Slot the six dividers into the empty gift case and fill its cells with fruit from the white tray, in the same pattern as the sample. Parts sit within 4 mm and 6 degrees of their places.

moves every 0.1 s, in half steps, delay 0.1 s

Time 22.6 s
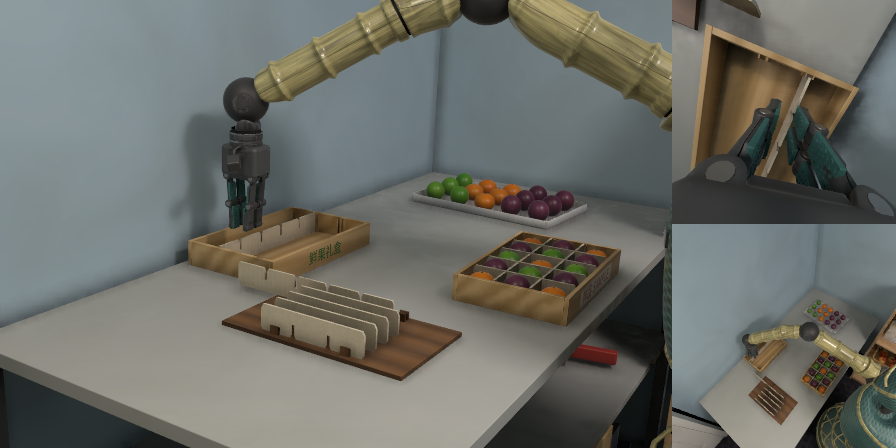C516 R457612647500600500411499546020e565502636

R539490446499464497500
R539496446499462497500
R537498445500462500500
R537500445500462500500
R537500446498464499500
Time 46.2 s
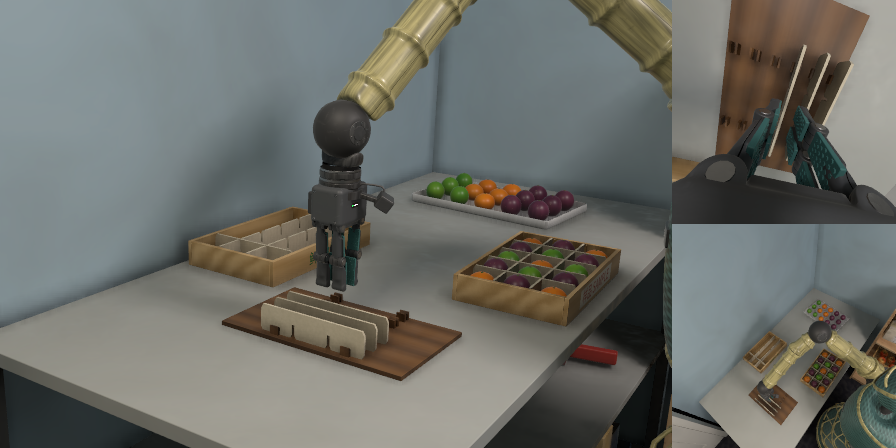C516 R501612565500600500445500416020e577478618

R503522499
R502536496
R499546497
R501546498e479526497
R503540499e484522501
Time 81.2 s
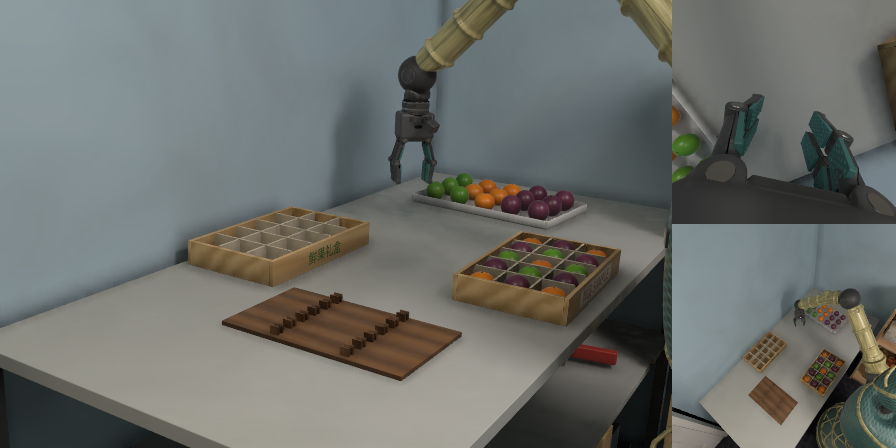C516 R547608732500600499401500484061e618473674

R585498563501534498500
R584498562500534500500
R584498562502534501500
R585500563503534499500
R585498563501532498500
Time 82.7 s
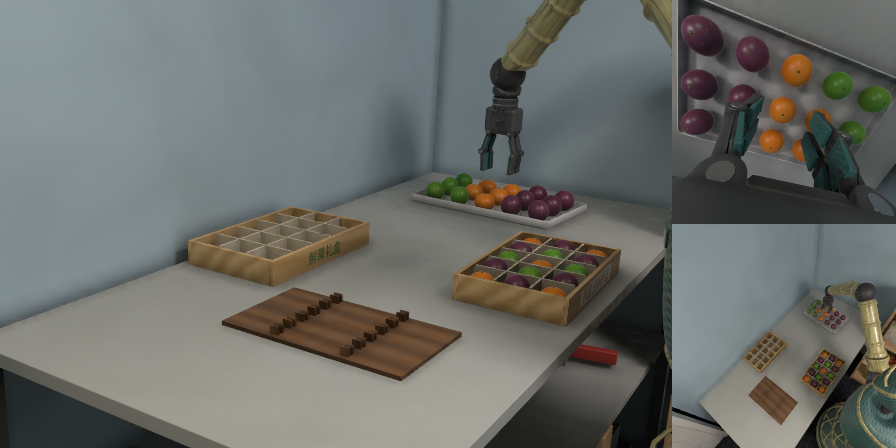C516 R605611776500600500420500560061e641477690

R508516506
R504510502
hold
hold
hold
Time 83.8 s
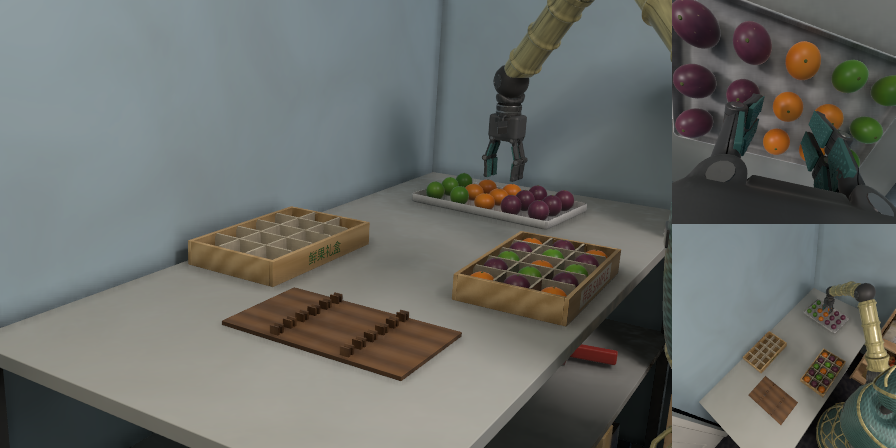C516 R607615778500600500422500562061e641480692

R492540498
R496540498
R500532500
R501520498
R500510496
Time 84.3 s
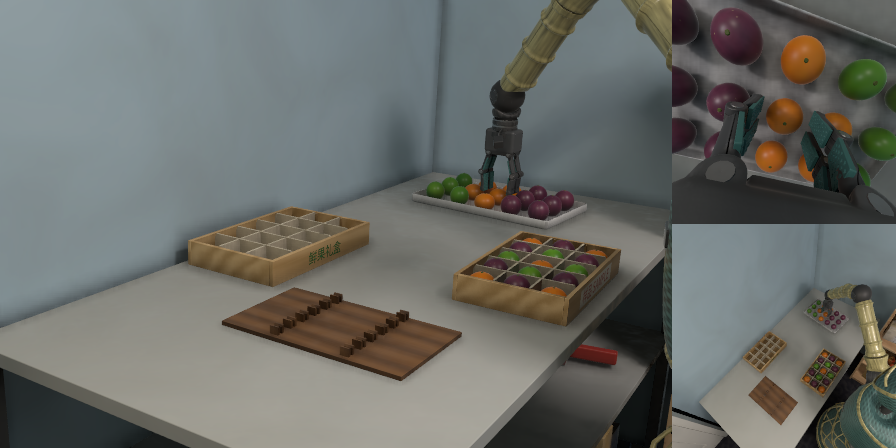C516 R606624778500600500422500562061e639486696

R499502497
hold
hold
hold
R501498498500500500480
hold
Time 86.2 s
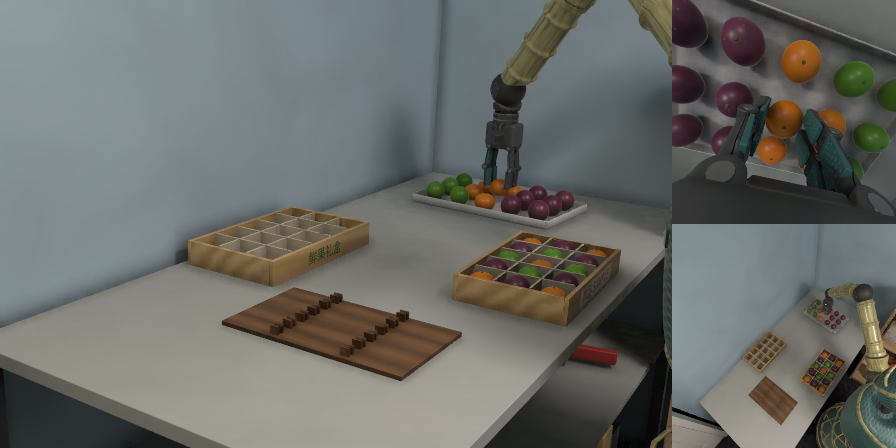C516 R606618778500600500421500562045e640482693

R445438447500474500500
R430466433498468499500
R421486429498464499500
R423498430500464500500
R425500429499464502500
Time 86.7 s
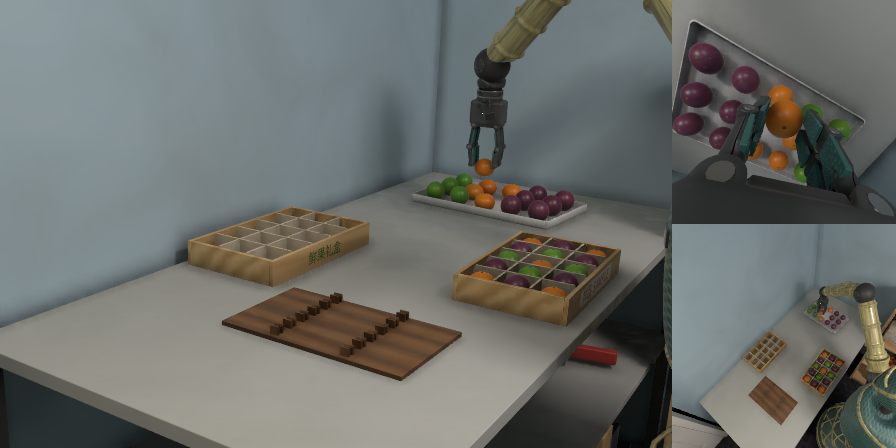C516 R591604764500600500409500541045e637472683

R422498426499464502500e483490481
R422496427500464500500e482492482
R423500428500462500500e478494481
R422500427499462502500
R424498426497464501500
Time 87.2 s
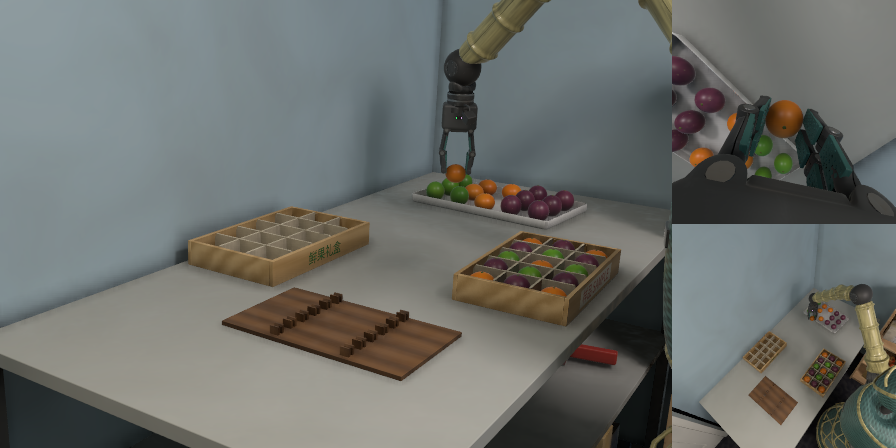C516 R570604745500600501400500508045e631469676

R424496426498464499500
R423498428500464500500
R423500428499464502500
R422498427499464502500
R423498428499464502500e472506489
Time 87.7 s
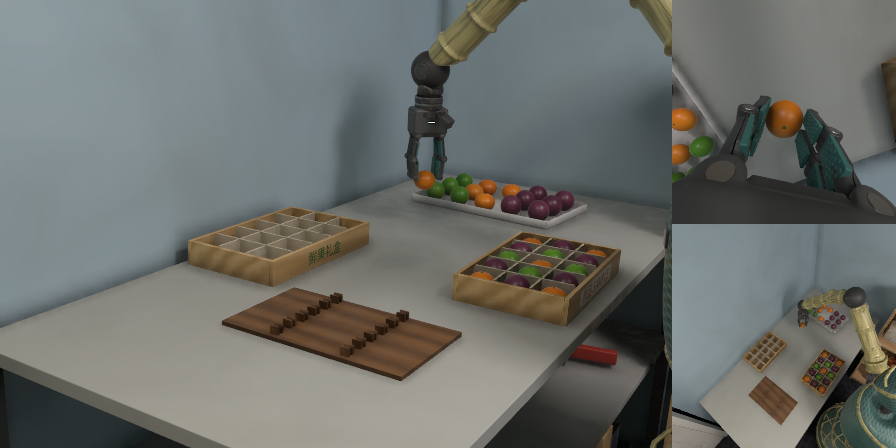C516 R549605725501600500403501474045e622469670

R423498428500464500500e470508488
R425498429500464500500
R423498428499464502500
R423498428499464502500
R425500429499464502500
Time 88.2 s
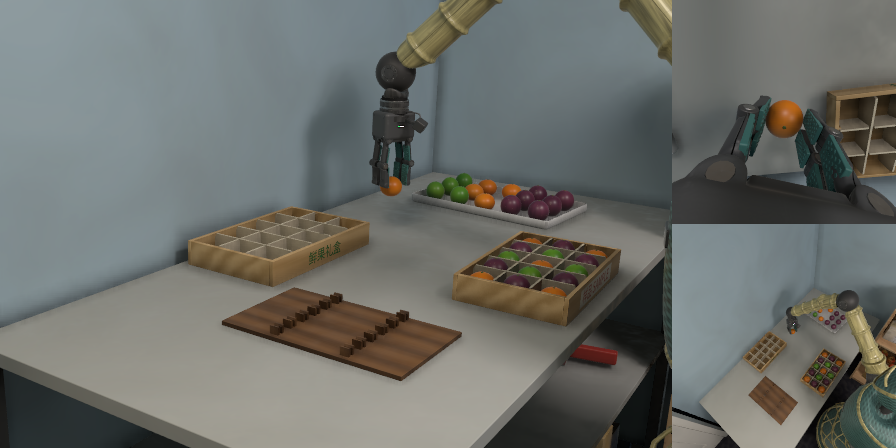C516 R531604708501600500416501446045e612471666

R430502433500466500500
R436504439500470500500
R446508450499474502500
R457514460499480502500
R469518472499486502500
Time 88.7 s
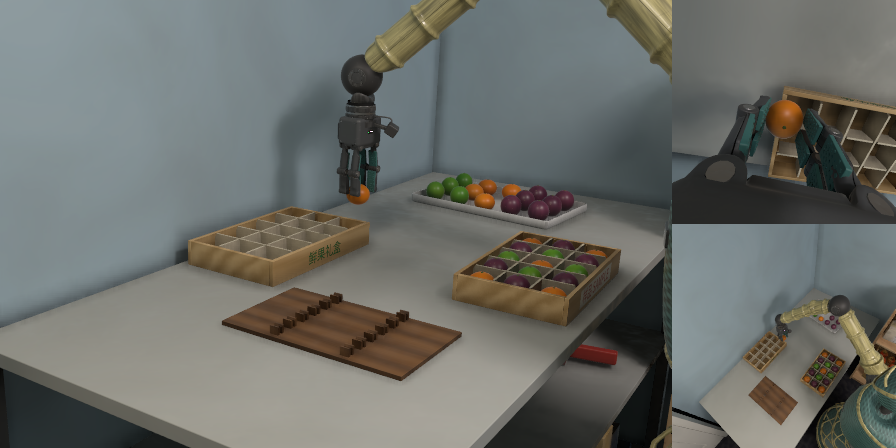C516 R512605691501600501436501423045e602475661

R479522479500490500500
R492518489
R497510496500498500500
hold
hold
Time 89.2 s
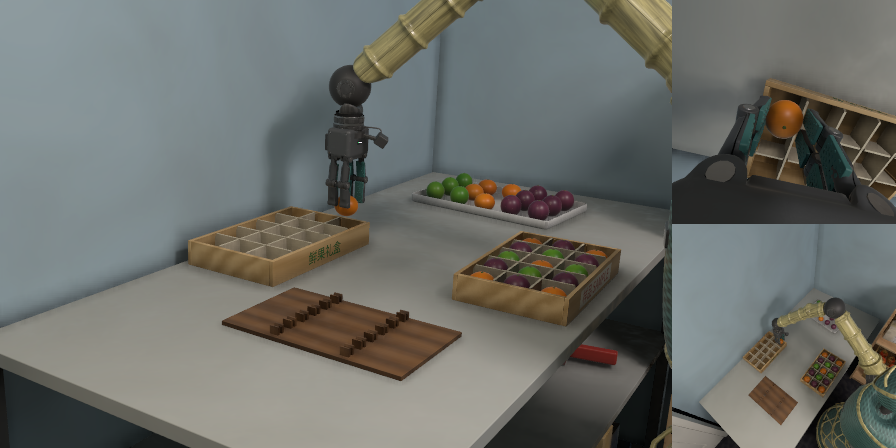C516 R506610685500600500445500417045e597478660

hold
R500506500e502506510
R499516502e497512512
R499530502
R497536501
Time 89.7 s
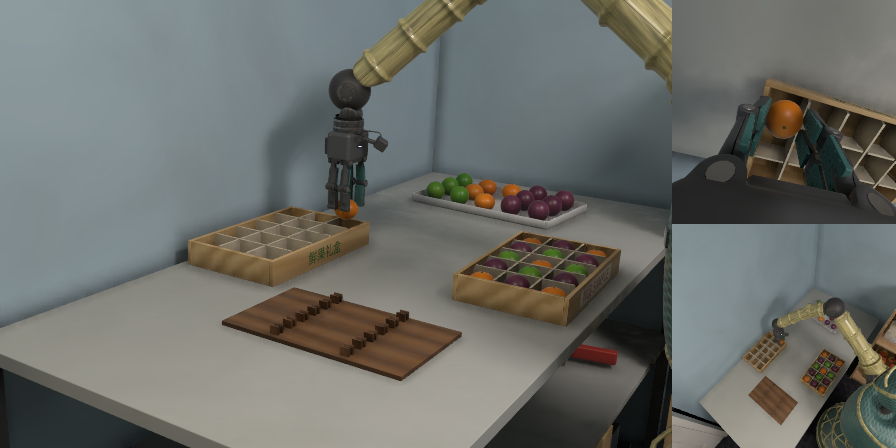C516 R506613685500600500445500416045e597480662

R498534499
R501528498
R501518498
R500510500
hold
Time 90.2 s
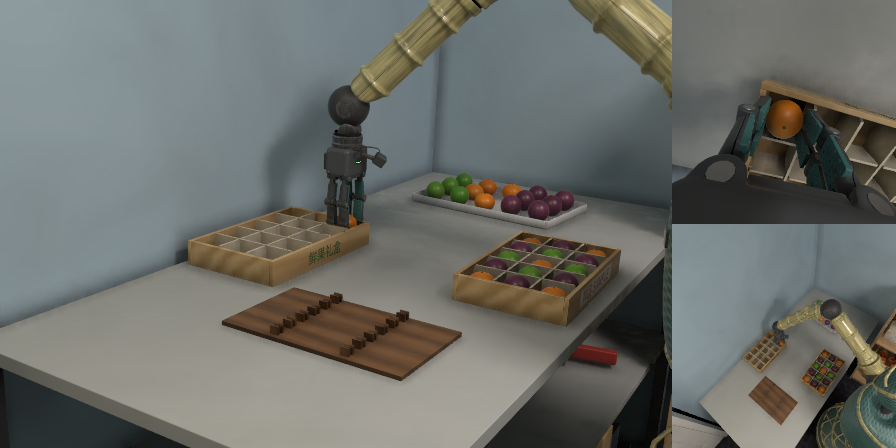C516 R506620685500600500445500416045e593484662

R500502500500500500512
hold
hold
R501500498
hold
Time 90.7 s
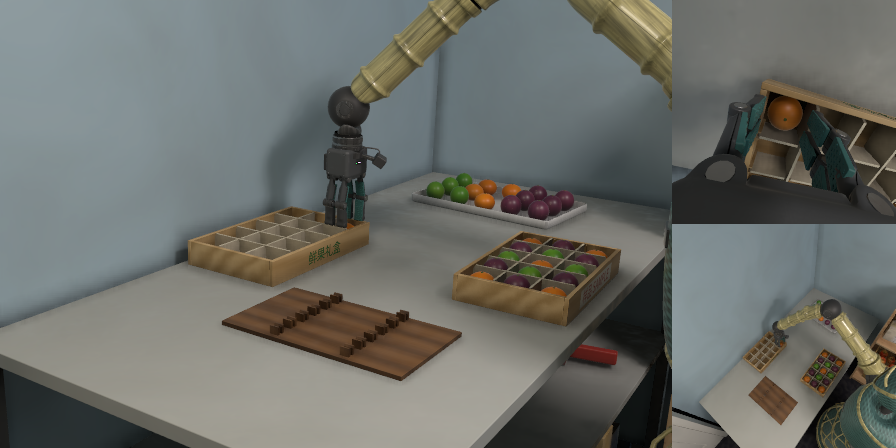C516 R506621685500600500445500416057e593484663

hold
hold
R500490500
R500478500
R504458502500502500500
R512444508500506500500
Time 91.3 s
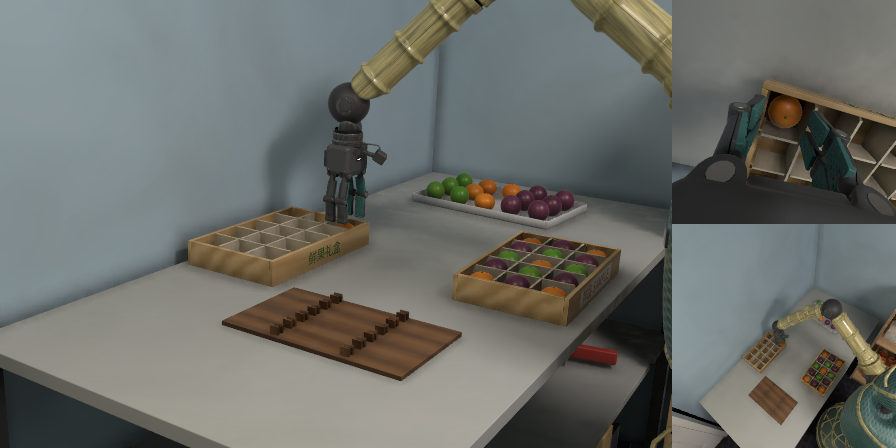C516 R506619685500600500445500416057e594483662

R538450527500516500500
R565466544500526500500
R583482557500532500500
R586492561500536500500
R586498561500536500500e550478521
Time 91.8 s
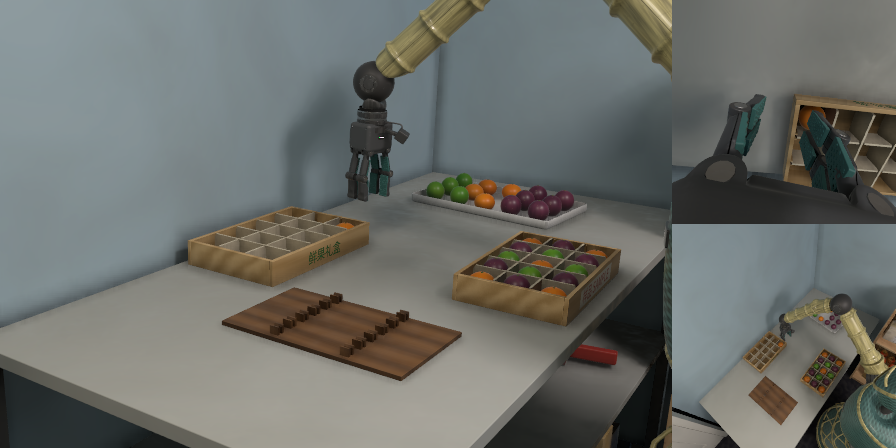C516 R518608694500600500431500427057e605474663

R586498561501536498500e548480521
R588500562501536498500e543482516
R588498562501536498500
R589498560501536498500
R589498560500536500500
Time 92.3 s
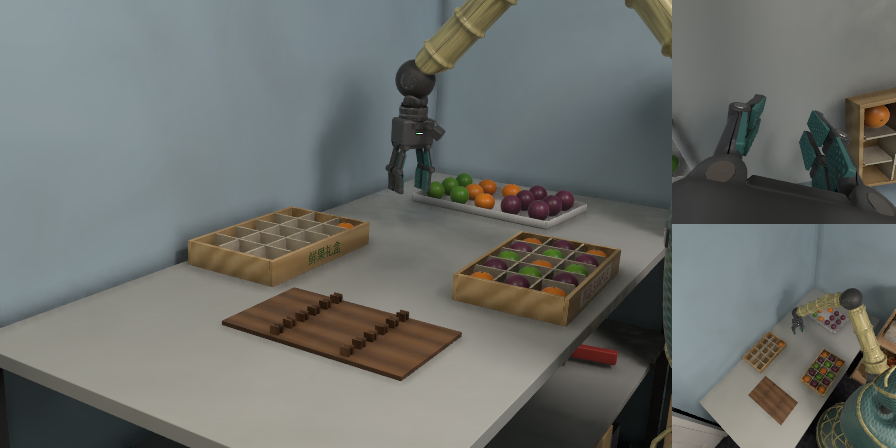C516 R544608712500600500409500458057e618468668

R586500561500536500500
R588500562501536498503
R586498561501538498503
R586498561501538498500
R588498562501536498500e538498518
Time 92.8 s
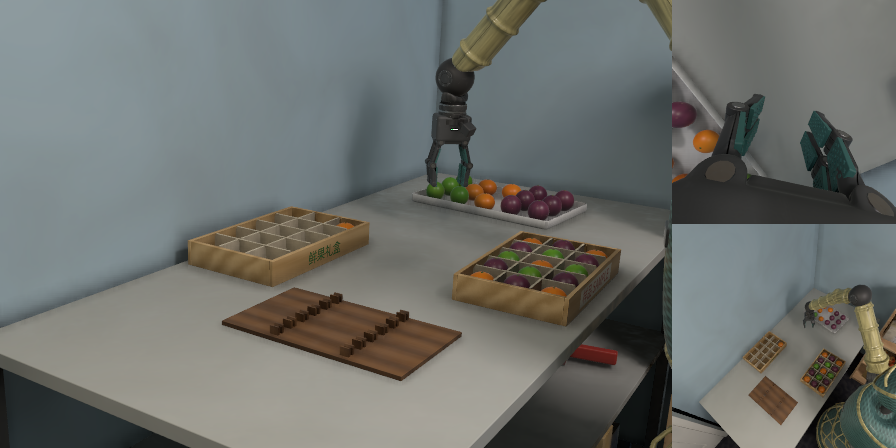C516 R567608729499600500400499491060e629465672

R586500561501534498500
R586500561500536500500
R587498559500536500500
R587498559501536498500
R585498558501534498500
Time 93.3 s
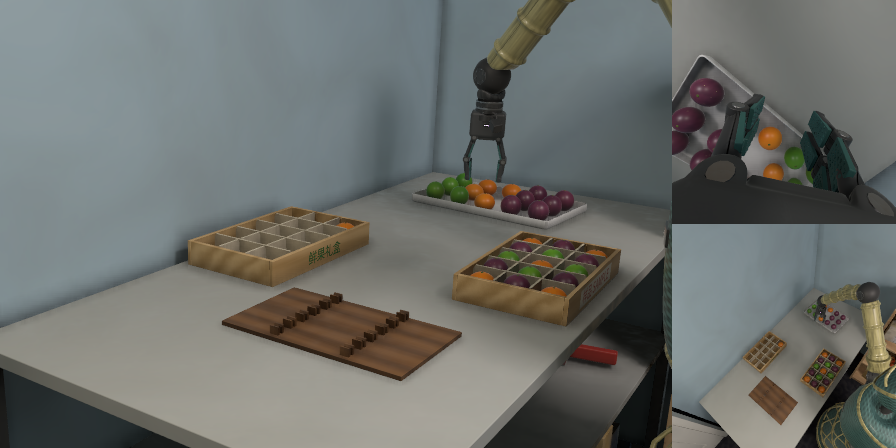C516 R591608746499600499403499524060e639465677

R578500555501532498500
R573500550501532498500e524508516
R564500546503528499500
R558500541503524499500
R549502532501520498500
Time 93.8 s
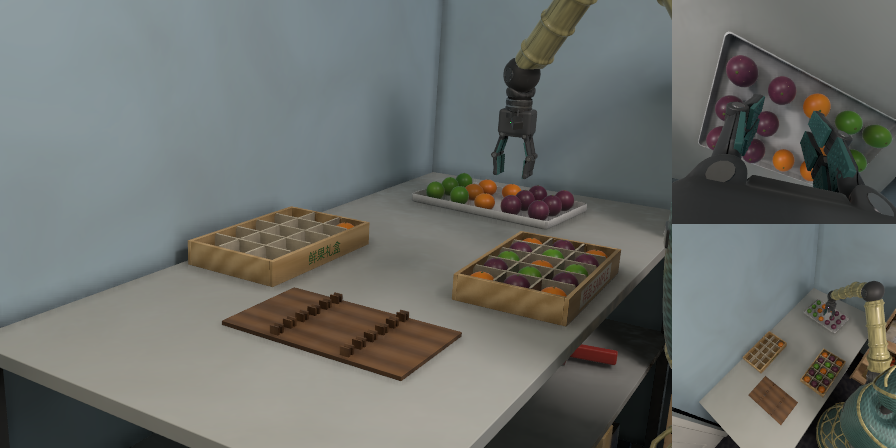C516 R611609760499600500414499551060e647467681

R541506526501516498500
R530510521500512500500
R524510516500510500500
R514510509
R505508503
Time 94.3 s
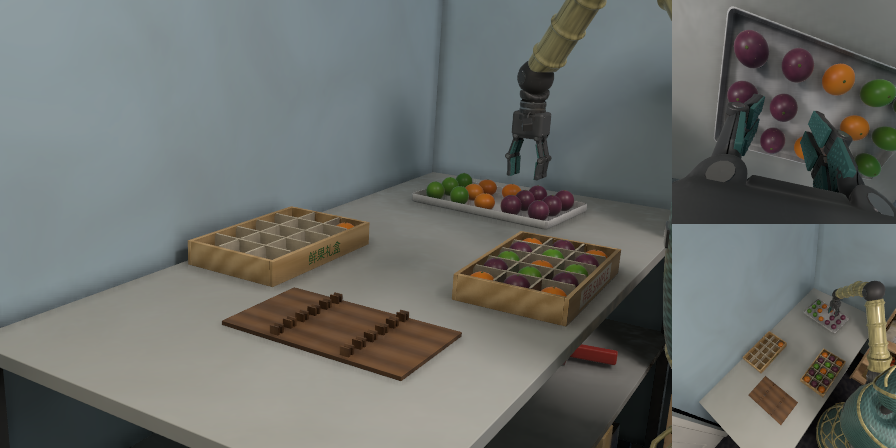C516 R620611766500600500421500562060e649470685

hold
R501500498500502500500
hold
hold
hold
R499506497
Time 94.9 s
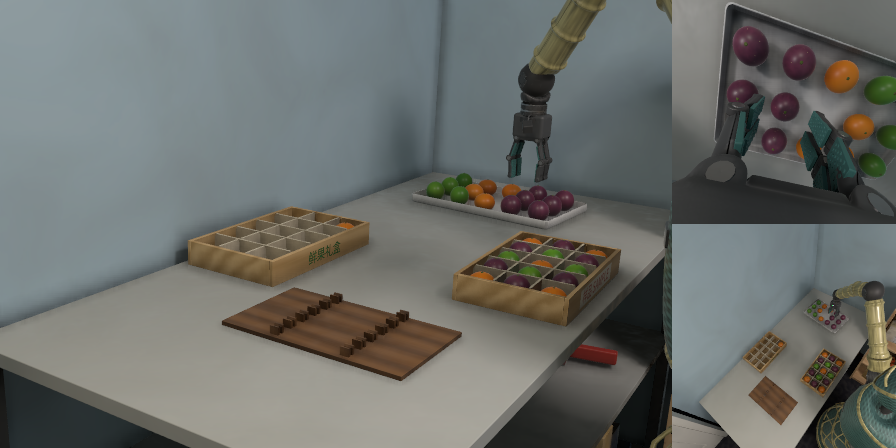C516 R620612767500600500422500562060e649471686

R501518498
R500534500
R500542500
R500542500
R501534498
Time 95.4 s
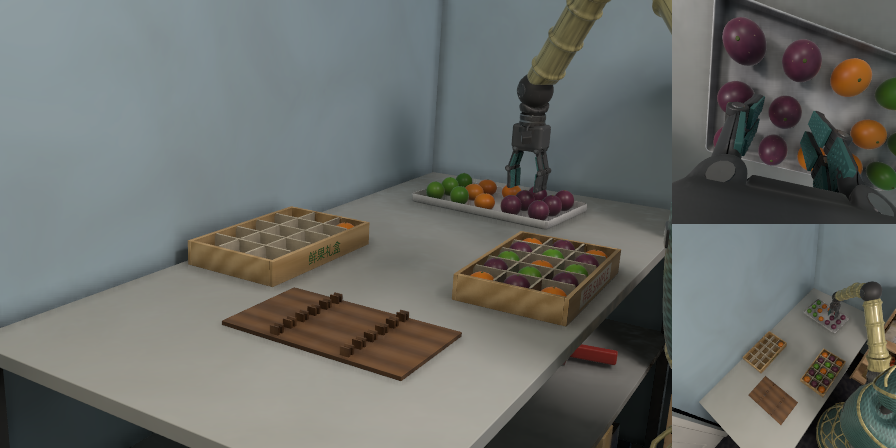C516 R620620767500600499422500562060e648474689

R501522498
R499512497502502501500
R499504497
hold
hold
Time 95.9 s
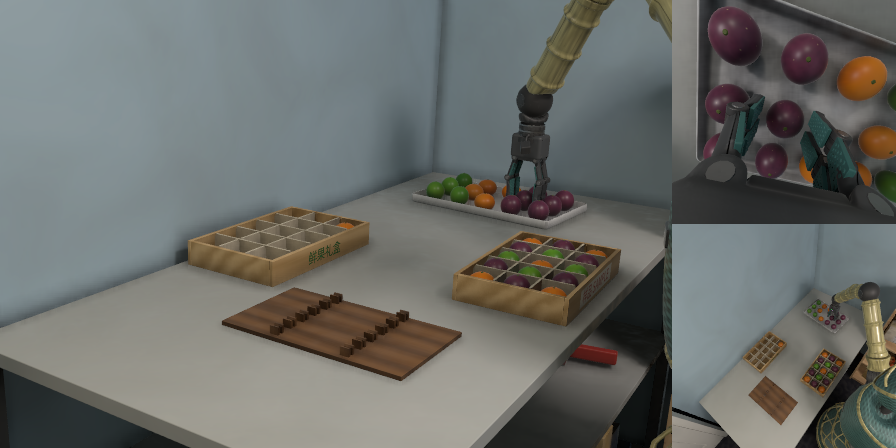C516 R620624767500600500422500563060e646477691

R500498500500500500479
hold
hold
hold
hold
hold
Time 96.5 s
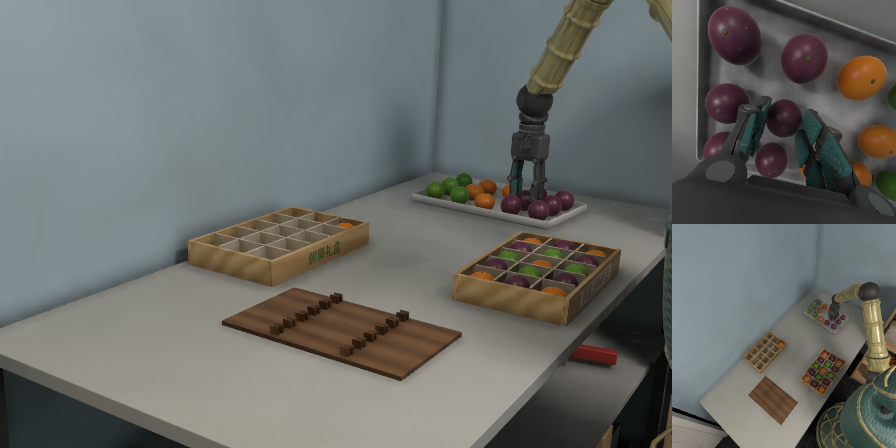C516 R620624767500600500422500563043e646477691

hold
R501500498500500500494
hold
hold
hold
hold
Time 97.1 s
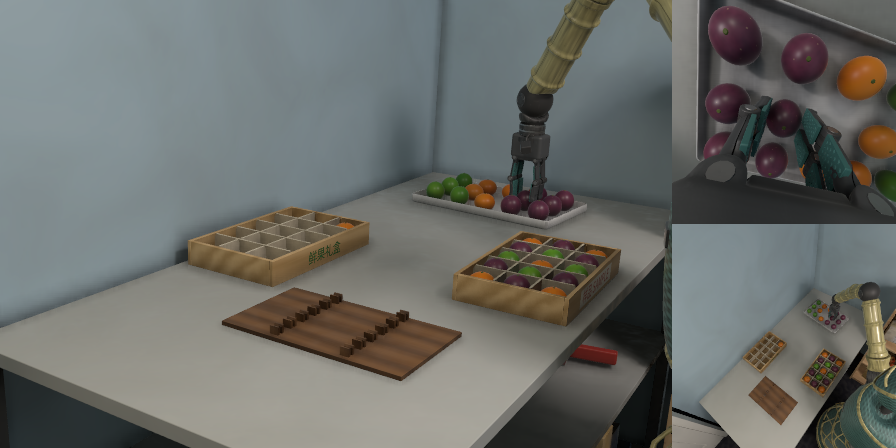C516 R620624767499600500422500563042e647477691

R501488498e505494498
R501476498e507486490
R498452499e508476479
R494434495501498498500e507466470
R473422483501490498500e501458461
R448428469500480500500
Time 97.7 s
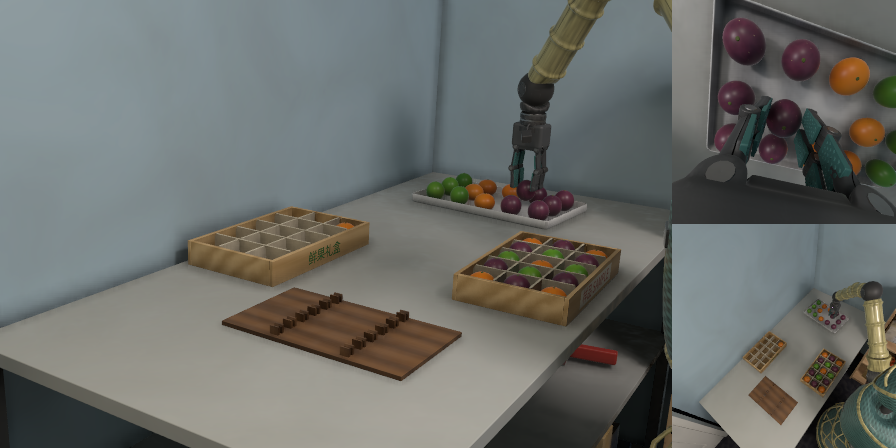C516 R620616767500600500422500563042e649472687

R423450457500472500500
R409474450498466499500
R401492446498464499500
R402498445499464502500
R403498443499464502500
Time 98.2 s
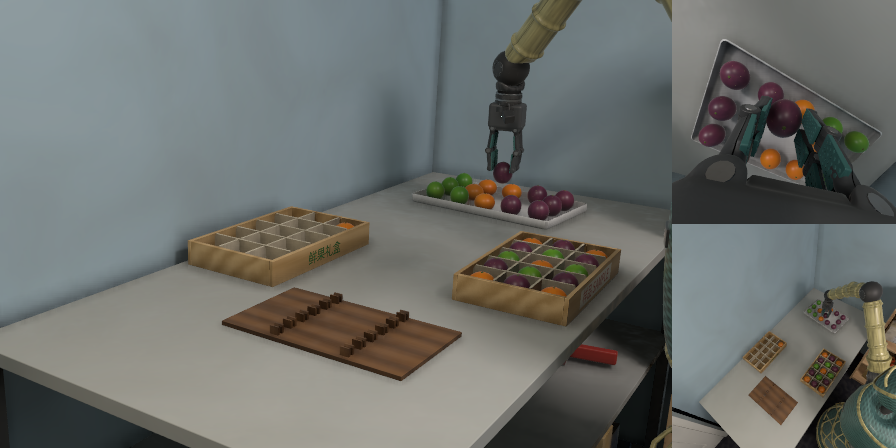C516 R600605756501600500409501540042e642465678

R405498444500464500500
R402500445500464500500e469504490
R402500445499464502500e472506493
R405500444499464502500e467508491
R403498443499464502500
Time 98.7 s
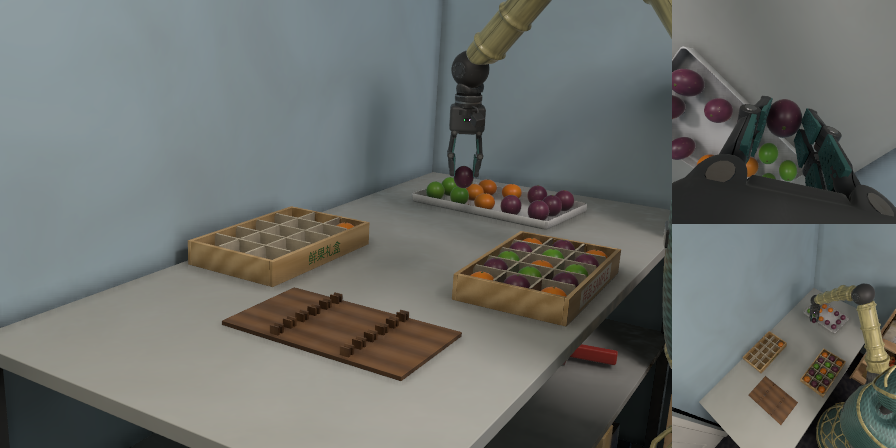C516 R574605741501600500400501508042e632466674

R402498445499464502500
R402498445499464502500
R404498446499464502500
R404498446500464500500
R404500446500464500500
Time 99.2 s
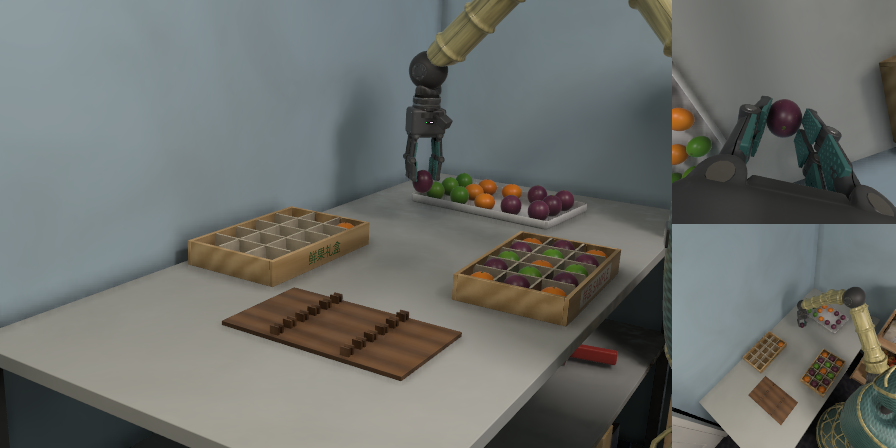C516 R548605726500600500404500474042e621469671

R402500445499464502500
R404500446499464502500e460526496
R404498446499464502500
R404498446499464502500
R404500446501464503500
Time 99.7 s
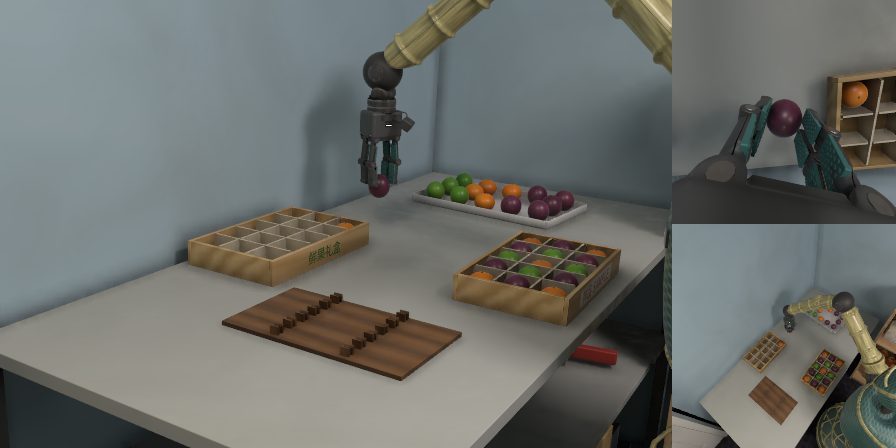C516 R522605711501600500418500443042e608476668

R411500449502466501500
R420502453500470500500
R434504462499476502500
R444508469499480502500
R458512476499484502500
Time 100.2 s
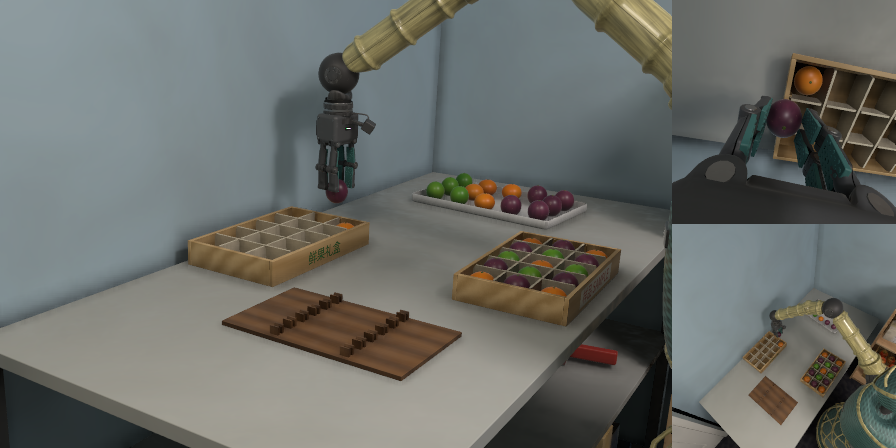C516 R499605698501600500438500422042e595484664

R471516482500488500500
R483514490
R494510495
R498504499499498502500
hold
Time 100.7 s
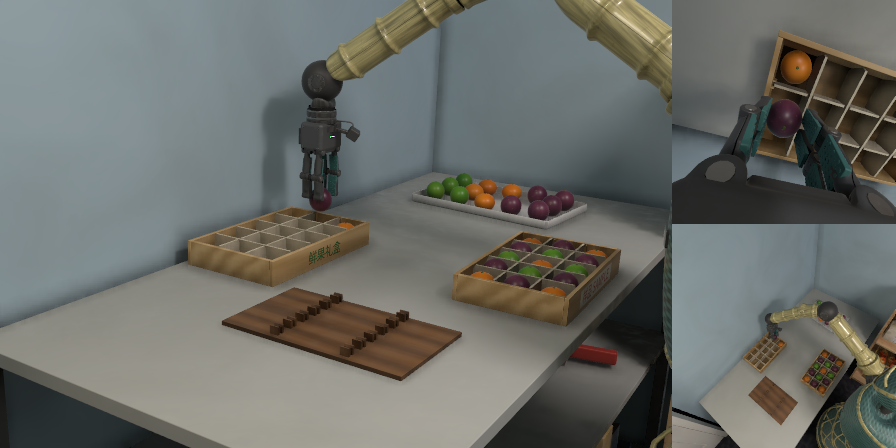C516 R492609694501600500445500416042e589489663

hold
hold
R499506497
R499516497
R498530499
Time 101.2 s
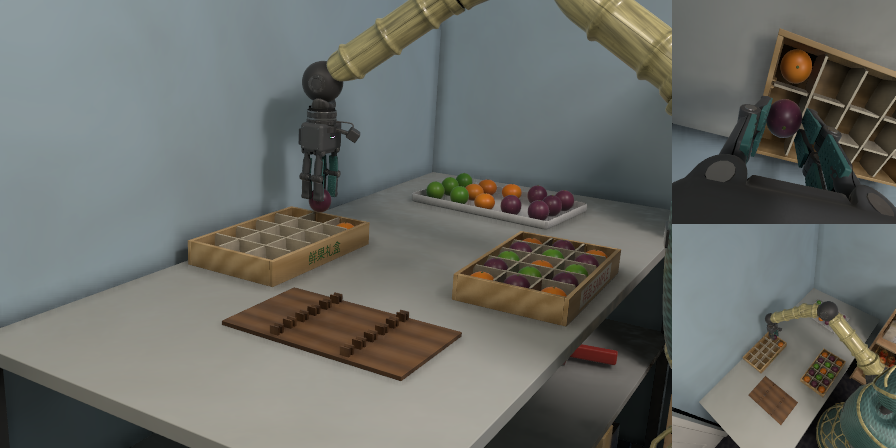C516 R492609694500600499446500416042e589489663

R498538499
R498538499
R501532498
R501520498e496510505
R501510498e497506505
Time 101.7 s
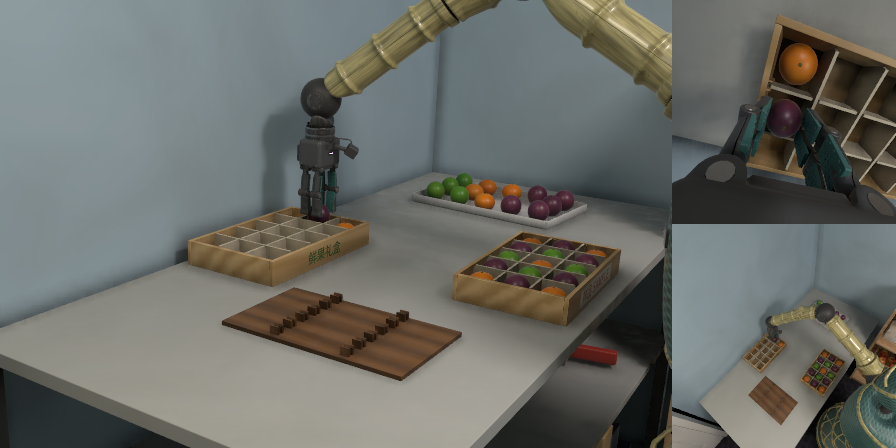C516 R491619694500600499446500416042e586494664

R500504500e500504504
R500500500500500500512e500502500
hold
hold
hold
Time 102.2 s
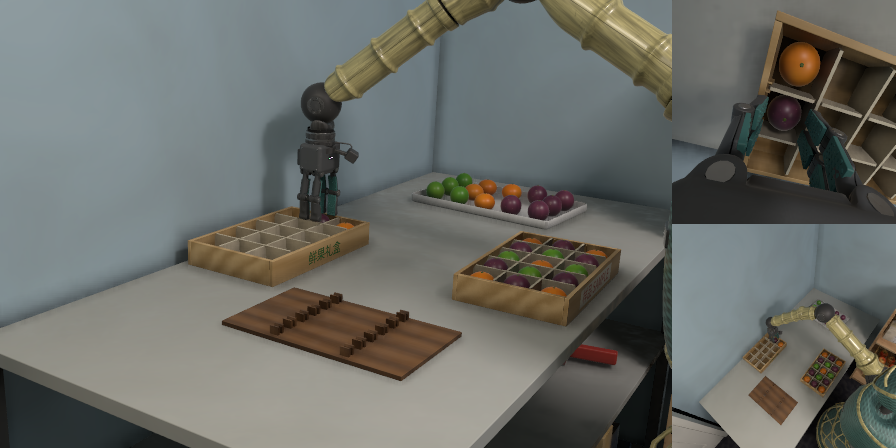C516 R491620694500600499446500416051e586495664

hold
hold
R501490498
R501476498
R505456503
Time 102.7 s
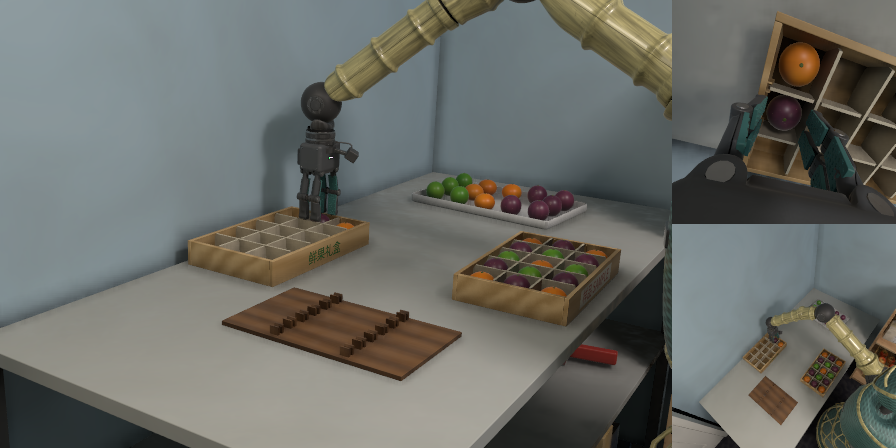C516 R491620694500600499446500416054e586494664

R517444510502502501500
R544452530
R573470548500502500500e560464533
R589486560498502499500e568470543
R593494564498504499503e568474543
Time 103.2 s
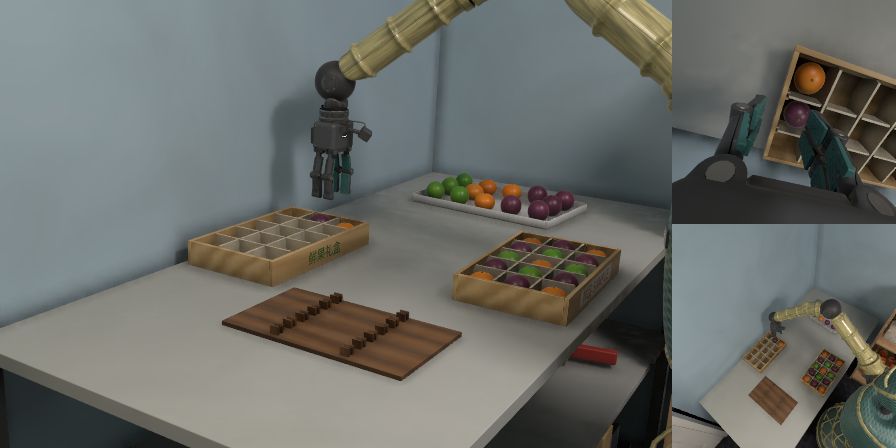C516 R498609698499600501445500416054e596486667

R592498562501504498503e565478540
R593498560e565480535
R593498560501502498500
R592500562
R592500563500502500500
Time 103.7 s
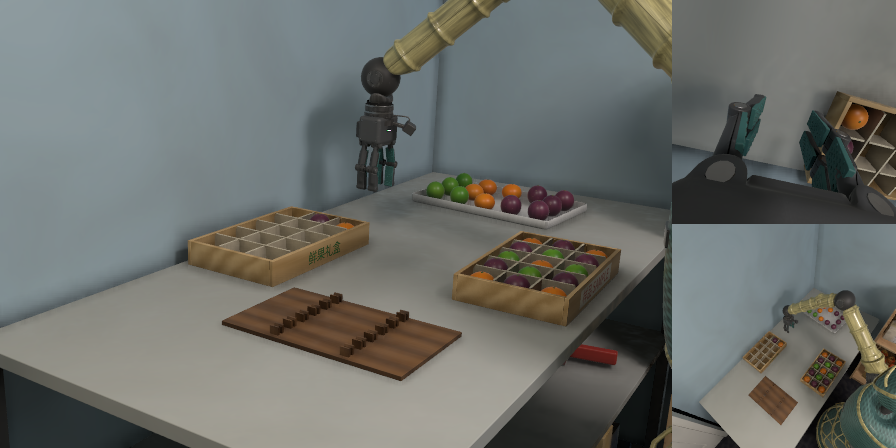C516 R525608717500600500443500418057e614480677

R592498562500504500500
R593498560
R592498562501502498500e569496531
R592500562501502498500e569500531
R594498563501504498503e569500528
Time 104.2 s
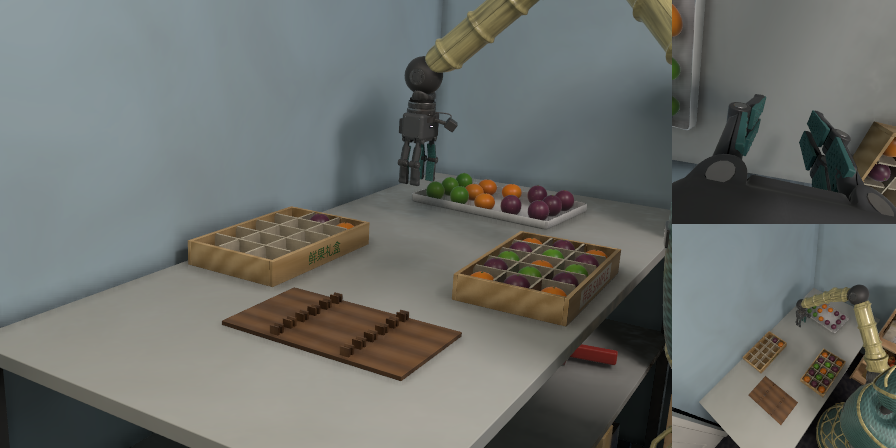C516 R550608734499600500441500419057e633477686

R592498562501504498500
R592498559
R588498557501502498500
R581500554
R573500548501502498500
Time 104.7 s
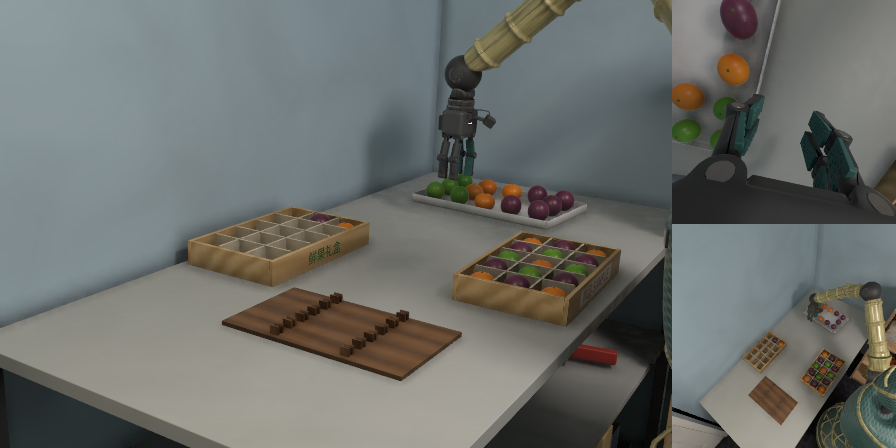C516 R573608749500600500439500421060e651478693

R564504542500502500500
R554506537500502500500
R544512530501502498500e528514516
R530516521e516512512
R521520512
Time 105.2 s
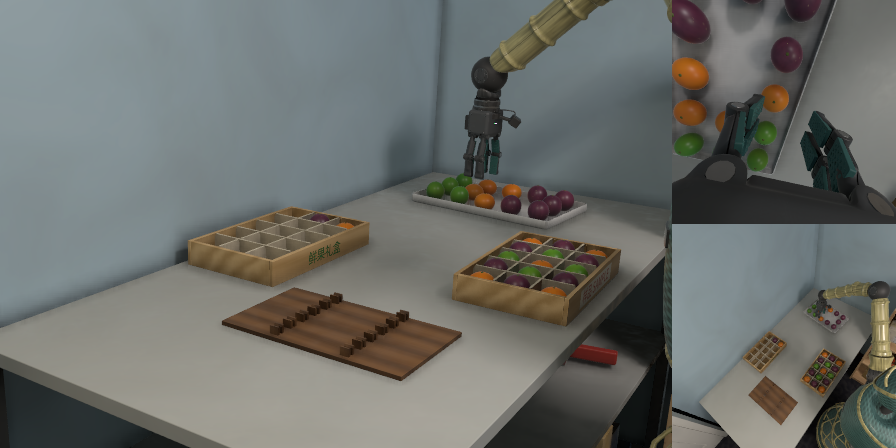C516 R591610762500600500438500422060e663480697

R511514505
R504510502
hold
hold
hold
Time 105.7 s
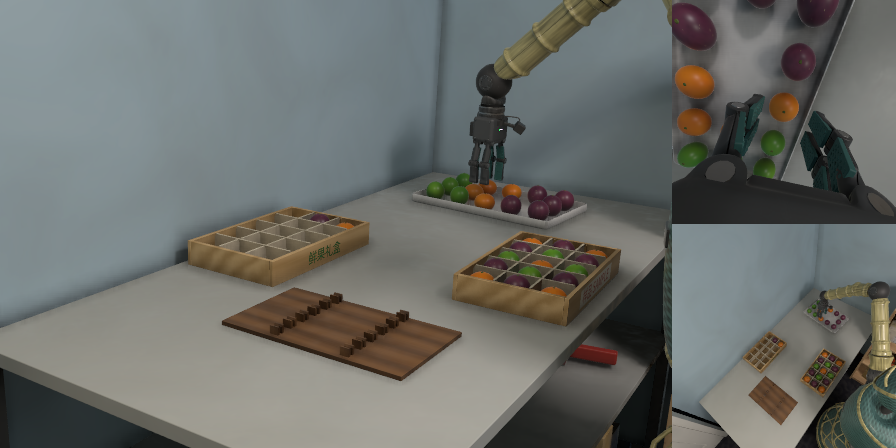C516 R594614764500600500437500422060e663482699

R501508498
R501520498
R502534501
R499542502
R500542500
